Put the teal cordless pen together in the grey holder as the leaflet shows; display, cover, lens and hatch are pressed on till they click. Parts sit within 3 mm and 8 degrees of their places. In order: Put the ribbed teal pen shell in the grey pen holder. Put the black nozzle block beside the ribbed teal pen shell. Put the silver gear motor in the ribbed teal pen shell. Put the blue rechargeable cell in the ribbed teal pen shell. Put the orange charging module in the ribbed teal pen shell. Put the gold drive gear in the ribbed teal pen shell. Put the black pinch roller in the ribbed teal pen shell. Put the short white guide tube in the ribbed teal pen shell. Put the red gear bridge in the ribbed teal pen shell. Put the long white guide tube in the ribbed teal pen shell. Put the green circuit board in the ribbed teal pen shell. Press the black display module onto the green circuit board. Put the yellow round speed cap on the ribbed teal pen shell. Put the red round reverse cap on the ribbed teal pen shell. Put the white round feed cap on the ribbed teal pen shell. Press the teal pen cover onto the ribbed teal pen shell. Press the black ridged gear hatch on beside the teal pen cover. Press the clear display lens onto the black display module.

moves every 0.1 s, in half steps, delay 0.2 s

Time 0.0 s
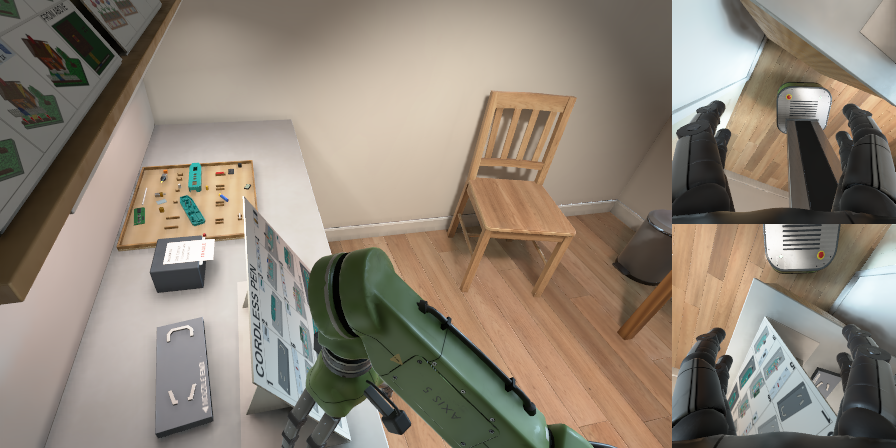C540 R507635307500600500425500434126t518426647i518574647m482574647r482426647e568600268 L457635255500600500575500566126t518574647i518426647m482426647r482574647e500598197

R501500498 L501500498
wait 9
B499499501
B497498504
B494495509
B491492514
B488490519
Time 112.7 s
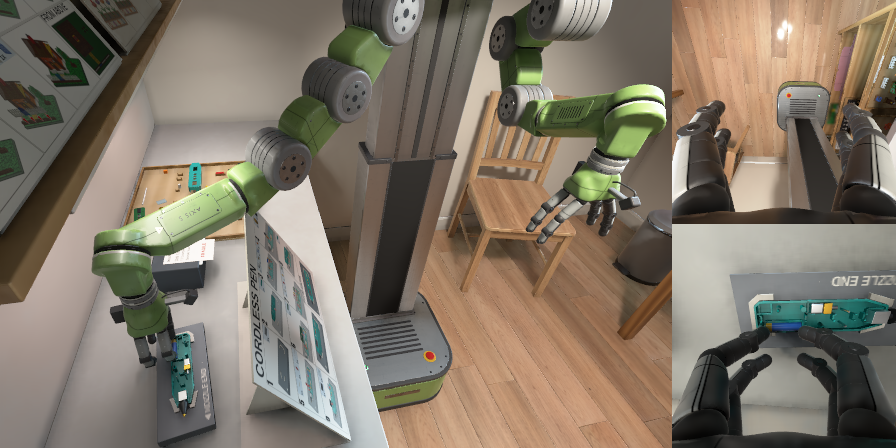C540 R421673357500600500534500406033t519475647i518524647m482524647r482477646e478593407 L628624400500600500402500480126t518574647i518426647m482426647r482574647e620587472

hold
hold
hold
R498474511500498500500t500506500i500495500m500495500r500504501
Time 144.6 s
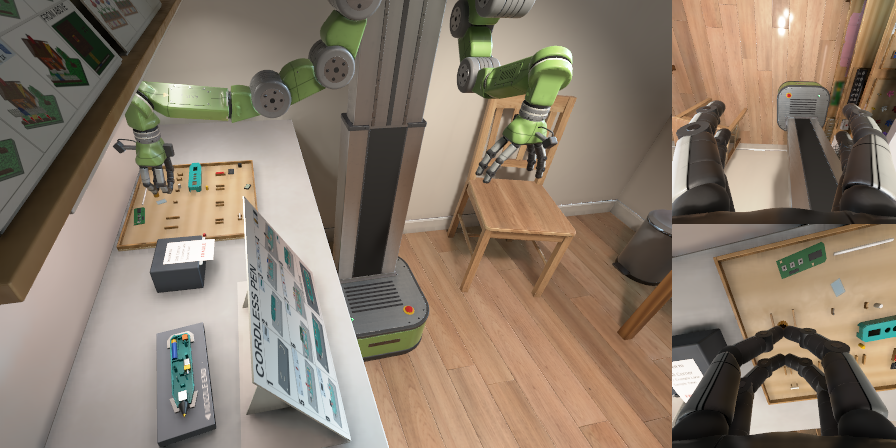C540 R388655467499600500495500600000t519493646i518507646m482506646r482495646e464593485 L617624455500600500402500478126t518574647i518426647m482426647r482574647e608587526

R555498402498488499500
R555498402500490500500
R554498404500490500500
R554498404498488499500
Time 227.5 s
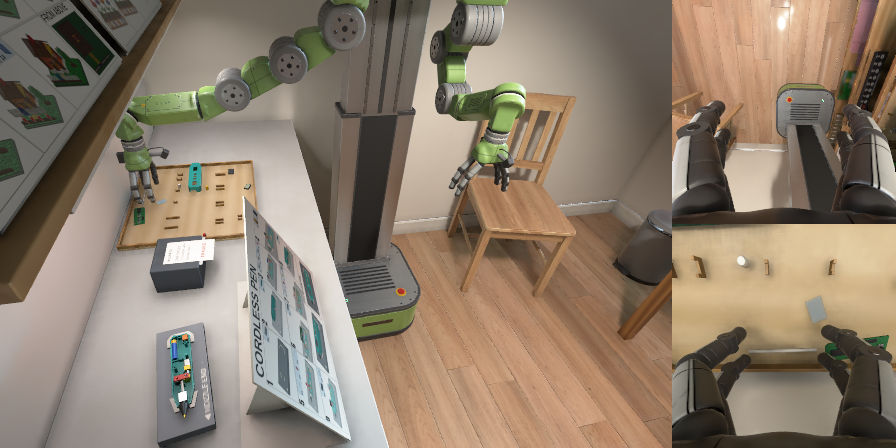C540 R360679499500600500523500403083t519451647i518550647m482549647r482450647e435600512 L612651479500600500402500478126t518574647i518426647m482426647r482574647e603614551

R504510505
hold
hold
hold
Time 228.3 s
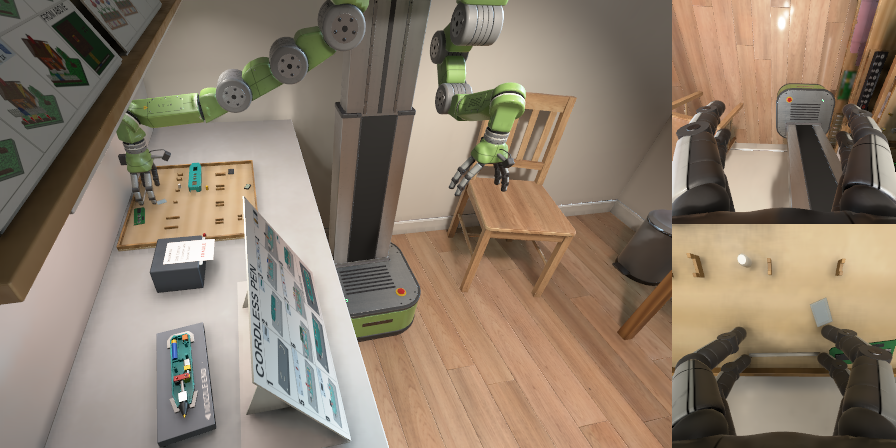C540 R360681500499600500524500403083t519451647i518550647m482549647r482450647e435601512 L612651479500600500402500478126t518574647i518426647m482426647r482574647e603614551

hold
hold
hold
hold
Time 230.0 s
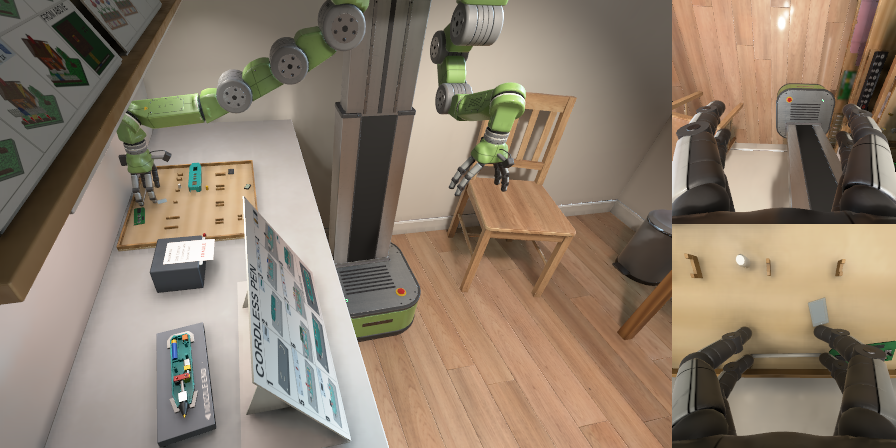C540 R361682499499600500524500403068t519457647i518541647m482551647r482454646e436601512 L612651479500600500402500478126t518574647i518426647m482426647r482574647e603614551

Rt500507500i500489499m500487500r500512500
R503502502t500497500i500506500m500493500r500502500
Rt500495501i500510501m500491500r500503500
Rm500490500
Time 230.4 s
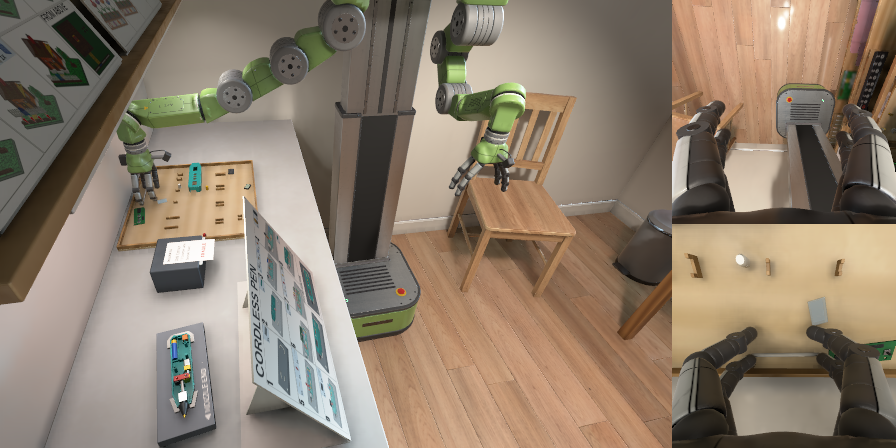C540 R361681499499600500524500403051t519464646i518531646m482548647r482457646e435601512 L612651479500600500402500478126t518574647i518426647m482426647r482574647e603614551

Rm500489500r500504500
Rm500488500
Rm500487500r500506501
Rm500487500
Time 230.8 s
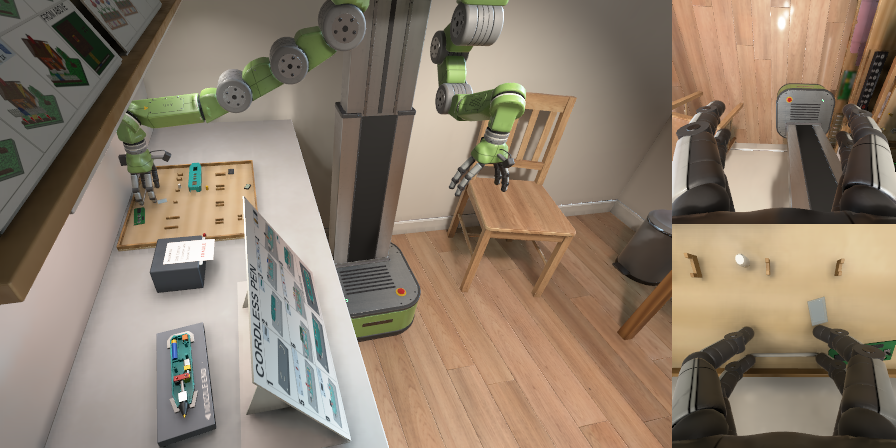C540 R361681499499600500524500403066t519459647i518541647m482547647r482456646e435601512 L612651479500600500402500478126t518574647i518426647m482426647r482574647e603614551

Rm500487499r500509500
R504502501501500498500m500487499r500511500
Ri500499500m500491499r500505500
Rt500502500i500497500m500495500r500504500
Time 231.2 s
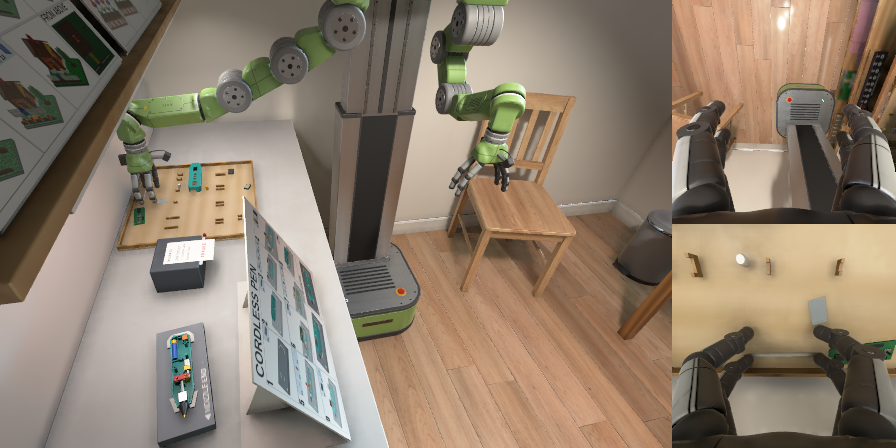C540 R360681499499600500524500403066t519459647i518541647m482544647r482453647e435601512 L612651479500600500402500478126t518574647i518426647m482426647r482574647e603614551

Rt500506499i500492499m500491499r500509499
Rt500508499i500489499m500489499r500512499
hold
hold
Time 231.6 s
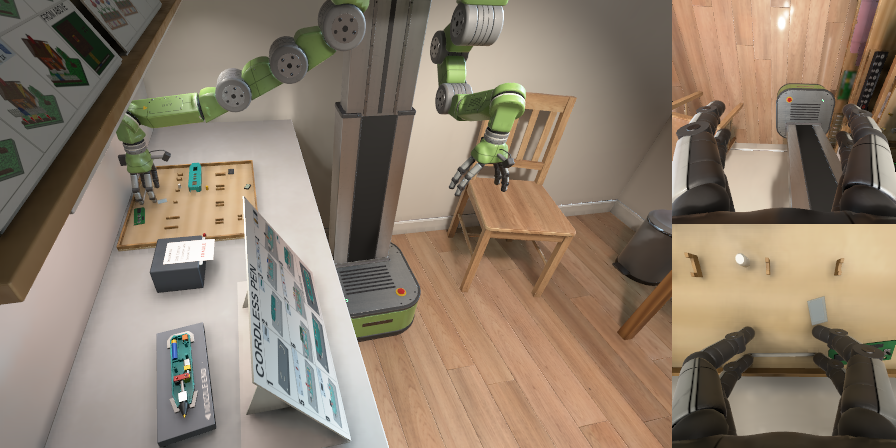C540 R360681499499600500524500403061t519461647i518538647m482544647r482453647e435601512 L612651479500600500402500478126t518574647i518426647m482426647r482574647e603614551

Rt500495501i500507501m500493500r500510500
R503500502m500492500r500512500
R503496502m500491500r500513500
R504490501i500503500m500490500r500514499
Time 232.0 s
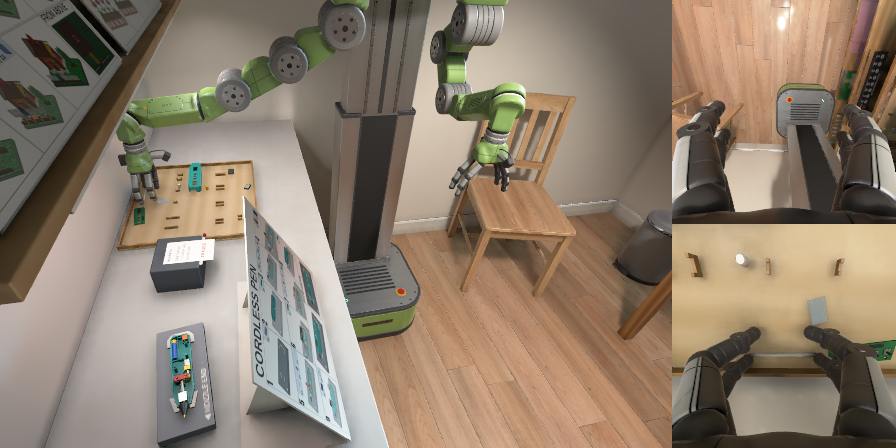C540 R360681499499600500524500403049t519466646i518531646m482544647r482453647e435600512 L612651479500600500402500478126t518574647i518426647m482426647r482574647e603614551

R504482501m500488500r500515499
R502482501m500486499r500516499
Rm500484499r500517499
Rm500483498r500518498
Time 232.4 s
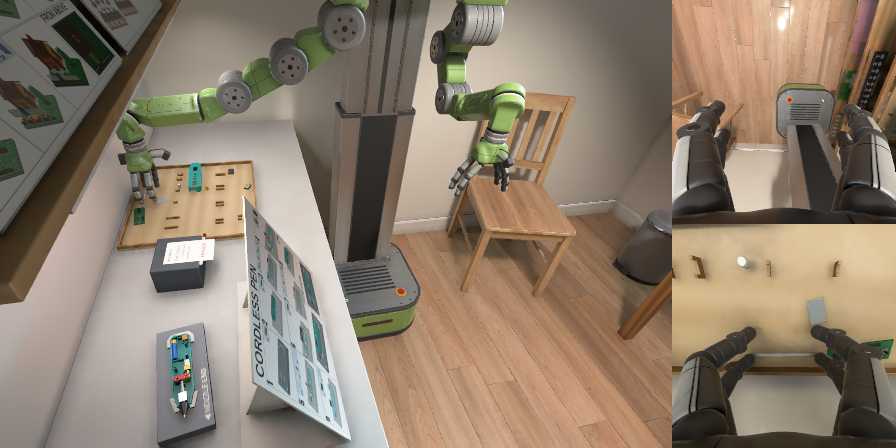C540 R361680499500600500524500403061t519462647i518538647m482546647r482455647e436602512 L612651479500600500402500478126t518574647i518426647m482426647r482574647e603614551

Rm500481498r500519498
Rm500480497r500520497
Rm500478497r500521497
Rm500477497r500522497
R504490501m500476496r500523496
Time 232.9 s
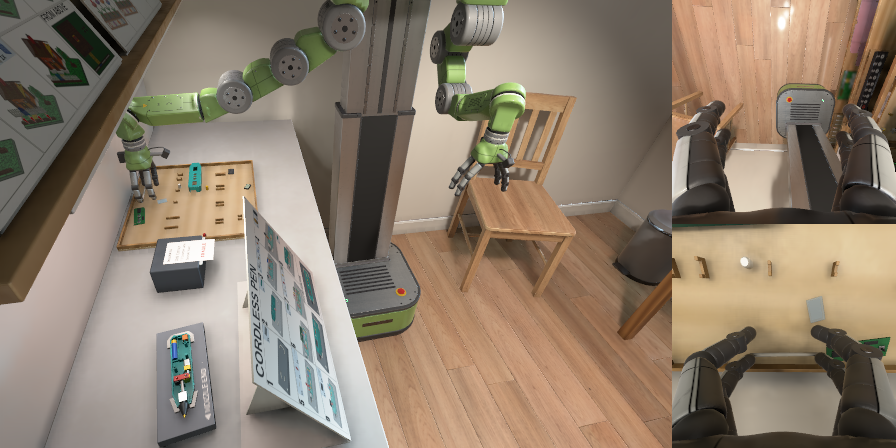C540 R360679499500600500524500403061t519462647i518538647m482546647r482455647e436602512 L612651479500600500402500478126t518574647i518426647m482426647r482574647e603614551

R504476501m500474496r500525496
R509464494m500473495r500526495
R517458483m500472495r500527495
R532462461500498500500m500471494r500528494
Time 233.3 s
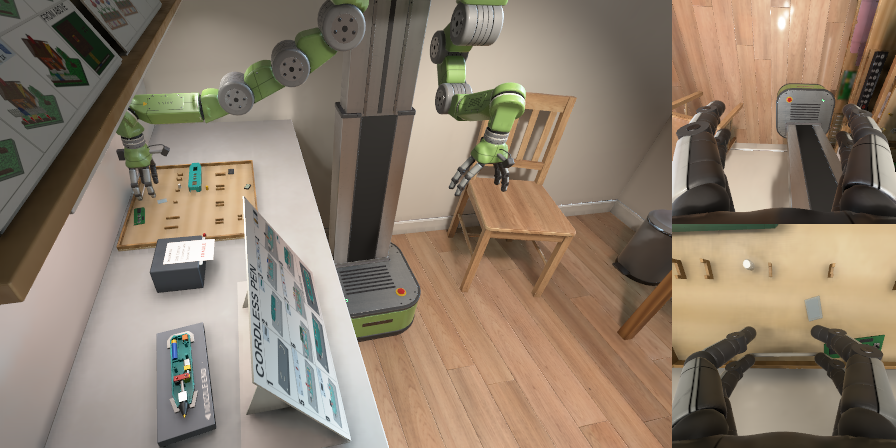C540 R361676499499600500524500403061t519462647i518538647m482546647r482455647e437603512 L612651479500600500402500478126t518574647i518426647m482426647r482574647e603614551

R548472438500496500500m500469494r500529494
R562484421m500468493r500530494
R567492413501496498500m500467493r500532493
R567496413499496497500m500466492r500533493
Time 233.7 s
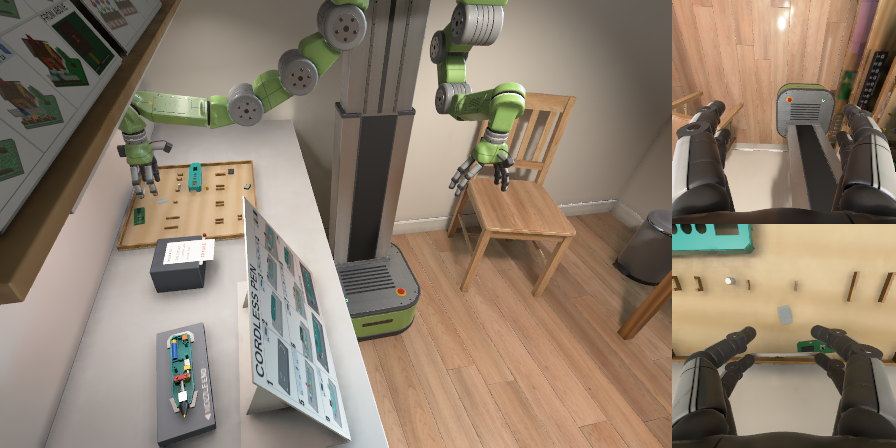C540 R368669489499600500526500403061t519462647i518538647m482545647r482455647e443609509 L612651479500600500402500478126t518574647i518426647m482426647r482574647e603614551

R562498417m500465492r500534492
R556500427498498499500m500464491r500535492
R550500435500496500500m500463491r500536491
R544500447m500462490r500537490
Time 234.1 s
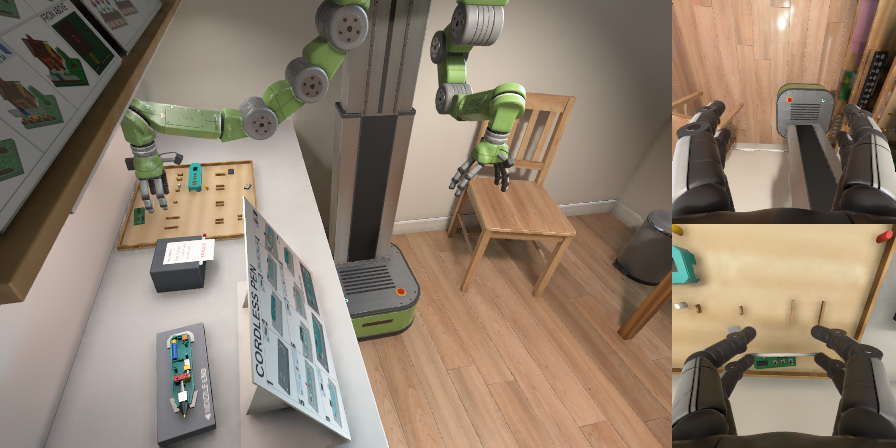C540 R380668473499600500527500404061t519462647i518538647m482545647r482455647e452616502 L612651479500600500402500478126t518574647i518426647m482426647r482574647e603614551

R535498456m500461490r500538490
R524498473r500539490
R511496488498498499500m500460490
Rm500459490r500540490
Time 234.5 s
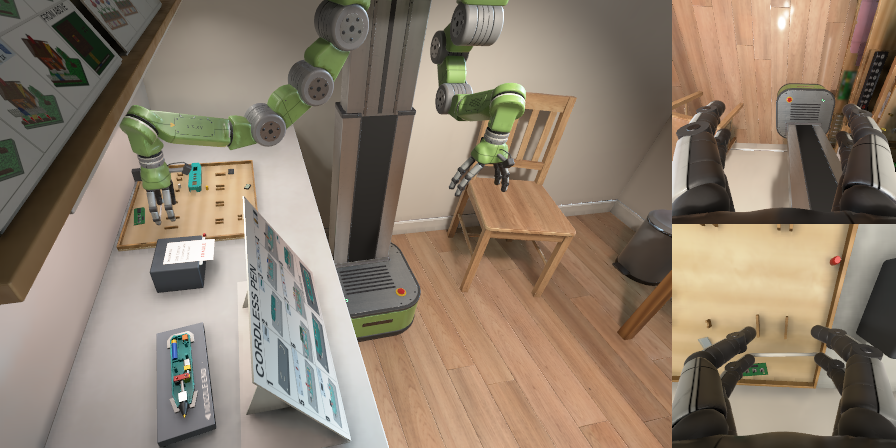C540 R390669460499600500529501404061t519462647i518538647m482545647r482455647e457618497 L612651479500600500402500478126t518574647i518426647m482426647r482574647e603614551

Rm500458489r500541489
Rr500542489
Rm500457489
Rm500456489r500543489
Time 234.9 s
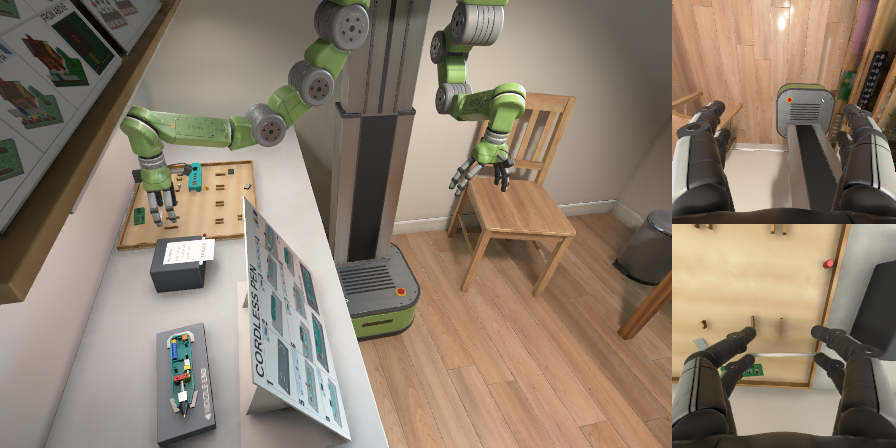C540 R390669459500600500530500405061t519462647i518538647m482545647r482455647e457618496 L612651479500600500402500478126t518574647i518426647m482426647r482574647e603614551

R502488501m500455488r500544488e498490499 L501490503e500492500
R501474503r500545488e498476499 L501474503e500476500
R501458503e498462499 L502458501e500460500
R502446504e498456499 L503448502e501450498
R503446502e498454499 L502448504e500450500
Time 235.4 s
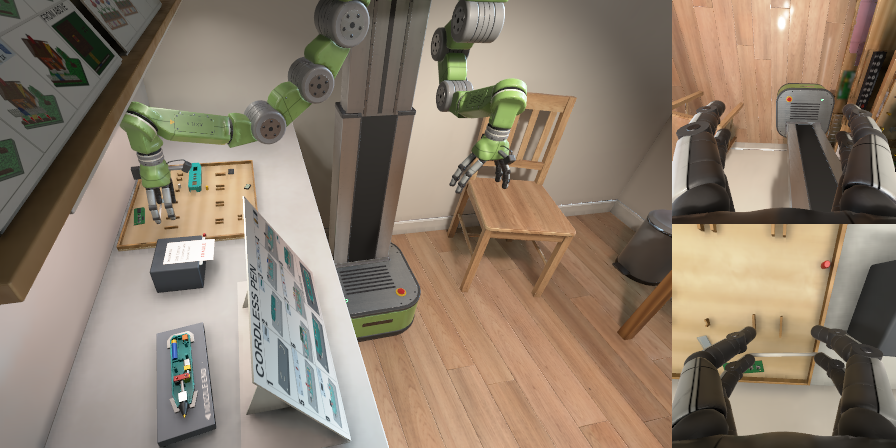C540 R390665459500600500530500405061t519462647i518538647m482545647r482455647e457616496 L612647479500600500402500478126t518574647i518426647m482426647r482574647e603612551

R502452501e498454499 L501454503e500454500
R502456501e498456499 L502458501e500458500
R502456501e498456499 L502460501e500458500
R502454504e498456499 L502456501e500456500
